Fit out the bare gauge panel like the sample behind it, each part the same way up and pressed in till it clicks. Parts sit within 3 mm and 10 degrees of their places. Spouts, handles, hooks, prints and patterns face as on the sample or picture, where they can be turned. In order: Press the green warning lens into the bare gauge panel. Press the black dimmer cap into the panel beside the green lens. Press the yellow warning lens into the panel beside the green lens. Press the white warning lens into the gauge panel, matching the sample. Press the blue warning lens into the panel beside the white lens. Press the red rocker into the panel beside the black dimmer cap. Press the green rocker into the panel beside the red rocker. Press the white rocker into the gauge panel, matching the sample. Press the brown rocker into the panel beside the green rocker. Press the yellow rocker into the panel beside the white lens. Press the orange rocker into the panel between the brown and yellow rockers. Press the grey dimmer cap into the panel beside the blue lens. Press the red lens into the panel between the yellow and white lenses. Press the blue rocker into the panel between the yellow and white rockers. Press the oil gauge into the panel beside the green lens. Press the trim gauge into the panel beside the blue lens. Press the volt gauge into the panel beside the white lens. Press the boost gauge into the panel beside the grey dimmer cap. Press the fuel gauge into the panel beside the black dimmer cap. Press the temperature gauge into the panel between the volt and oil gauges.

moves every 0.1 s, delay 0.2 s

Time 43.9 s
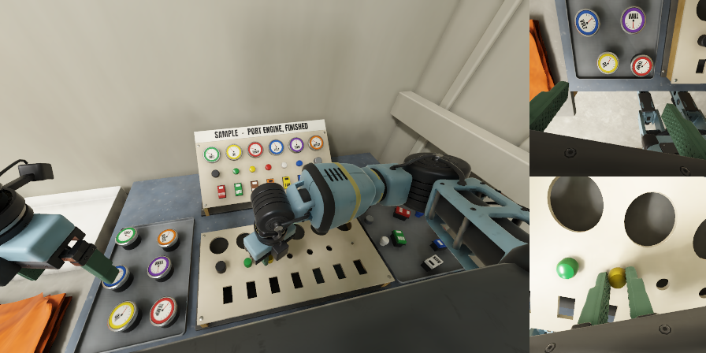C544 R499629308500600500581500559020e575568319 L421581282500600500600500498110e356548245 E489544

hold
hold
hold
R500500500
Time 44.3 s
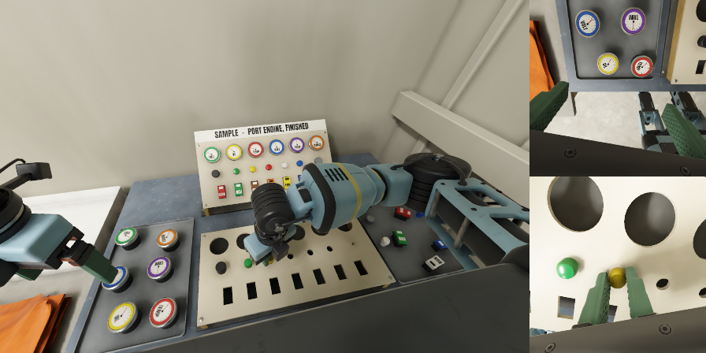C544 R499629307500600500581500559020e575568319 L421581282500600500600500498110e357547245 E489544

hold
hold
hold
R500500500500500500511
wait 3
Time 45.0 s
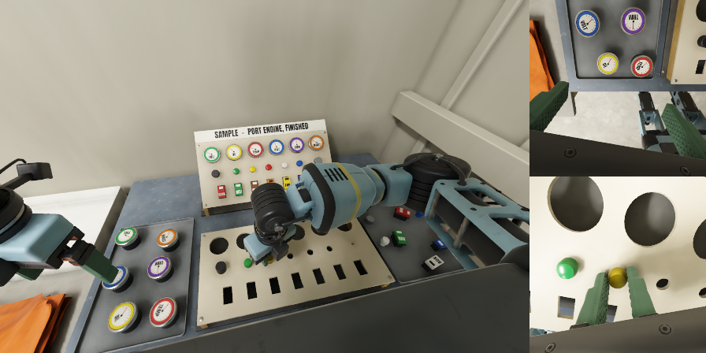C544 R499629308500600500581500559030e575568319 L421581282500600500600500498110e357547245 E489544

R500500500
R502492500
R505482501
R519482505500499500500
R537489508500497500503
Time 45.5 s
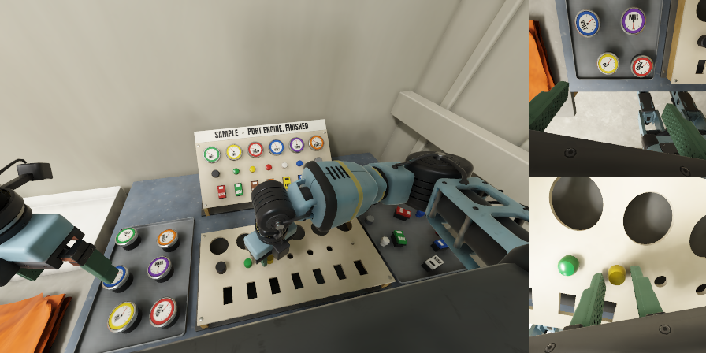C544 R500626308500600500581500559031e575568319 L421581282500600500600500498110e357547245 E489544

R549495510500496500500
R553498511500495500500
R554500511500494500500
R554500511499494499500
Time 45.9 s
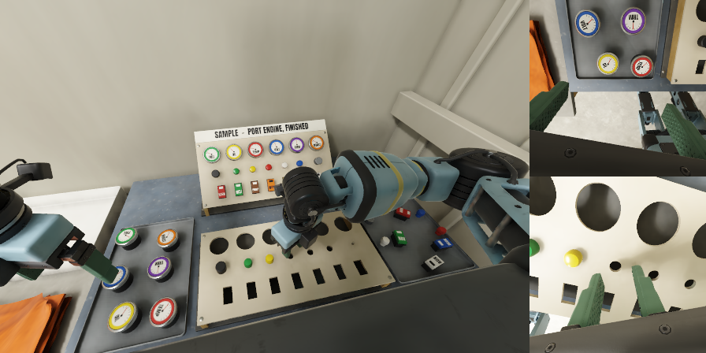C544 R516621311500600501578500562034e590563315 L421581282500600500600500498110e356547245 E489544

R554500511499494499500e546487468
R554501512500494500500e543486465
R554501512500494500500
R555500511500494499500
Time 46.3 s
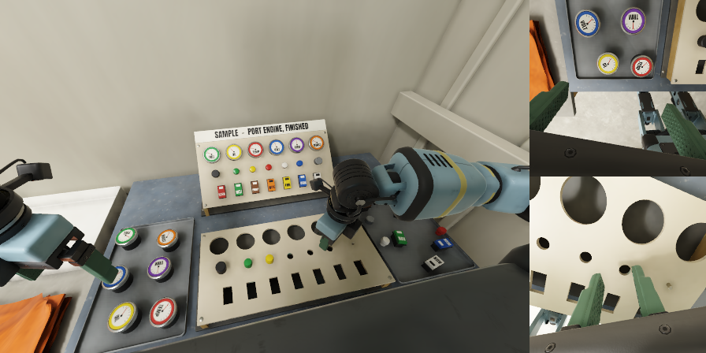C544 R540621316500600500572500569034e612559302 L421581282500600500600500498110e357547244 E489544

R554499511500494499500
R554500511500493500500
R553504511500493500500
R551508511500494499500
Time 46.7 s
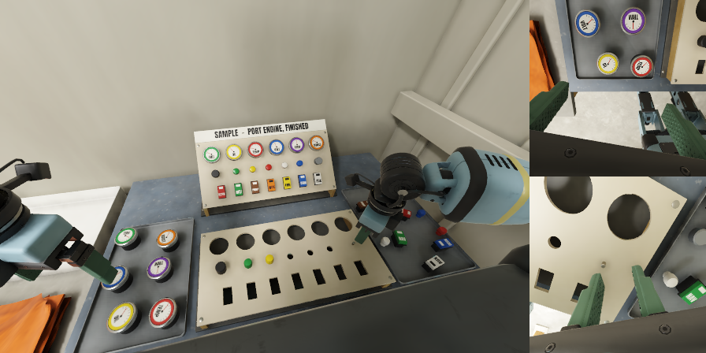C544 R564621321500600500565500576034e628554285 L421580281500600500600500498110e357547245 E489544

R539514509500495499500
R525520505500495500500
R513519502500496500500
R505513501
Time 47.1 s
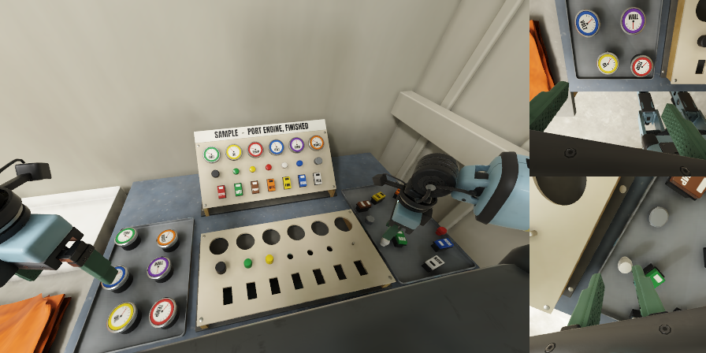C544 R583626325500600499558501581034e635552272 L421580282500600500600500498110e356547245 E489544

R500507500501499500500
hold
hold
hold
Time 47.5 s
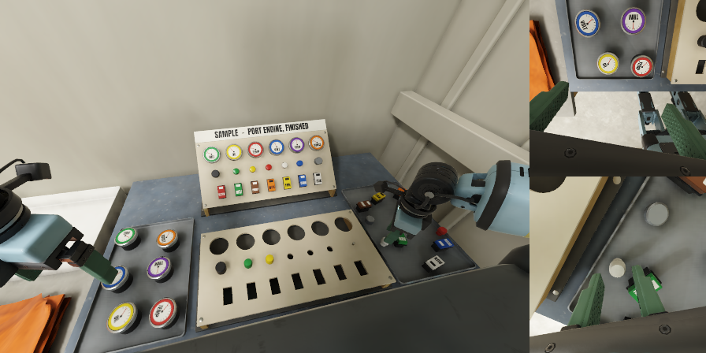C544 R585631325500600500556500583034e635553271 L421581281500600500600500498110e357547245 E489544

R500505500
R500509499
R500513499
R500514500
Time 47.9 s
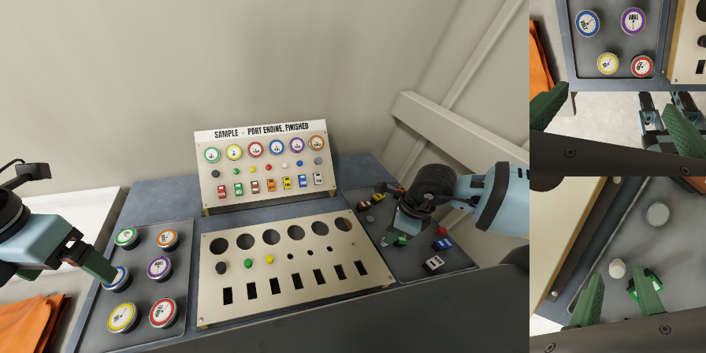C544 R585632325500600500556500583034e635553271 L421581282500600500600500498110e357547245 E489544

R500511500
R500507500
R500504500
hold
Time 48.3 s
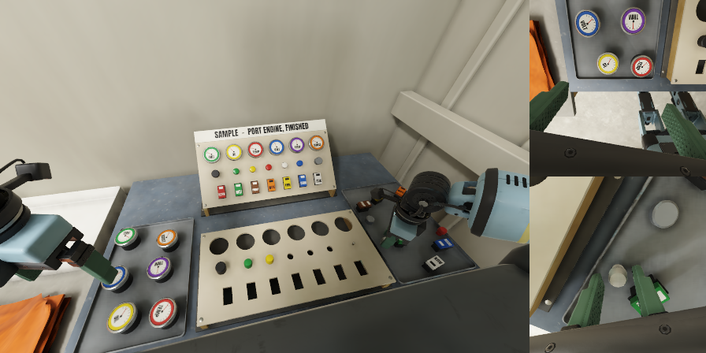C544 R585637325500600500556500583034e634554273 L421581281500600500600500498110e357547245 E489544

hold
R500500500500501500474
hold
hold
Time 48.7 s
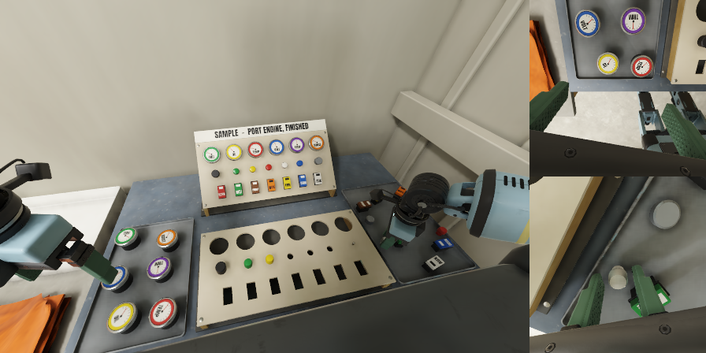C544 R585638325500600500556500583034e634554273 L421581281500600500600500498110e357547245 E489544

hold
R500498500
R500489500
R499478500
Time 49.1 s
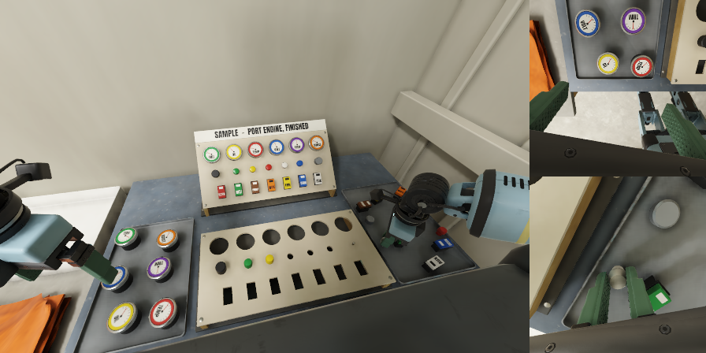C544 R585638325500600500556500583020e634554273 L421581281500600500600500498110e357547245 E489544

R496466499
R491460498
R476466495
R461477492e491499520
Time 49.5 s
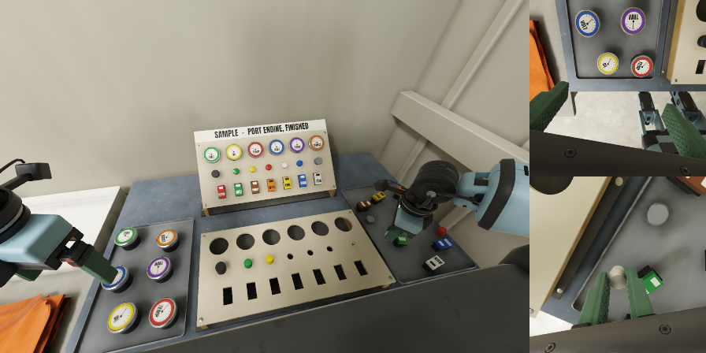C544 R584626325500600501556500583020e635552271 L421581281500600500600500498110e357547245 E489544

R453488491e485501530
R451495491
R450500490
R450500490
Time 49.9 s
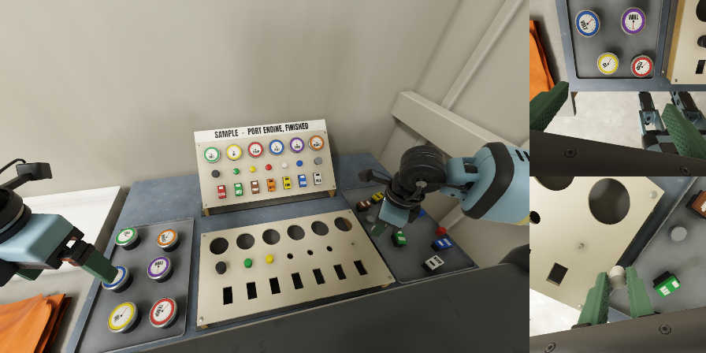C544 R567618322500600500556500583020e632552278 L421581282500600500600500498110e357547245 E489544

R450501490
R451501490
R452502490e464506535
R455504491
